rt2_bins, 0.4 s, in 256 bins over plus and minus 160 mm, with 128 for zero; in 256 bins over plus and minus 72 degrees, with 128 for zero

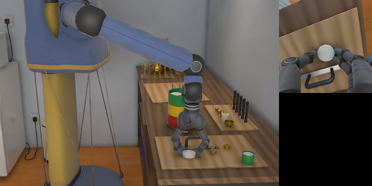R 721 -693 32, 0 0 -100, -99 17 1, 49, tips 0 -36 177, 15 36 178, -15 34 178. Base. Camera 753 -2024 677, -17 94 -29, 98 18 0

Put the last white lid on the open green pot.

0 164 126 143 128 128 110 200 128 130 128 128 125 128 128 126 128 128 128 128
